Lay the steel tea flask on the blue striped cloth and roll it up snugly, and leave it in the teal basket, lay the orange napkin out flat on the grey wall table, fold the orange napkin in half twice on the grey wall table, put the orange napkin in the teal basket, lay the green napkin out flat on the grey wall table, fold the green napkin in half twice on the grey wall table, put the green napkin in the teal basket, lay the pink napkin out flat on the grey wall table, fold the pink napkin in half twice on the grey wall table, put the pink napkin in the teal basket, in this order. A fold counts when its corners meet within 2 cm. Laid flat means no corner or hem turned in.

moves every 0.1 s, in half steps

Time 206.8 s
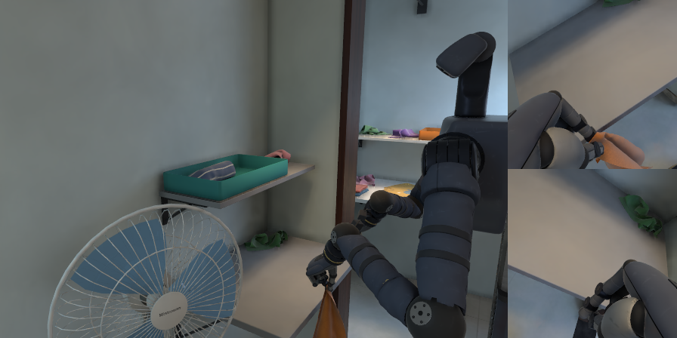C512 R583637540507599486426515565000t510548620i522547624m506544568r490541560l479540555e653607587 L554638495527595512575486435000t515456624i516446626m506455563r490457556l478458551e581599396

hold
hold
hold
hold
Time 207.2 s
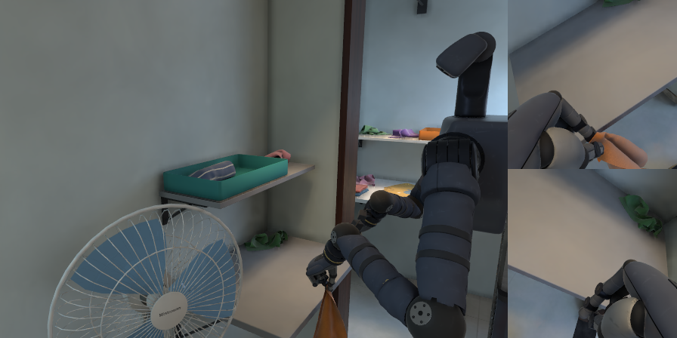C512 R583637540507599486426515565000t510548620i522547624m506544568r490541560l479540555e653607587 L554638495527595512575486435000t515456624i516446626m506455563r490457556l478458551e581599396

Ri500502501
hold
hold
hold
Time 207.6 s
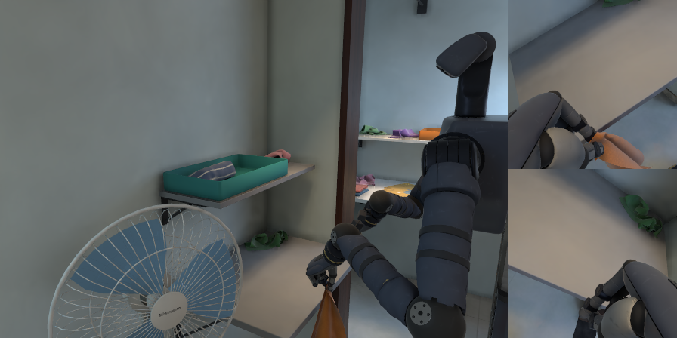C512 R583637540507599486426515565000t510548620i521547625m506544568r490541560l479540555e653607587 L554638495527595512575486435000t515456624i516446626m506455563r490457556l478458551e581599396

hold
Rt502499501
hold
hold
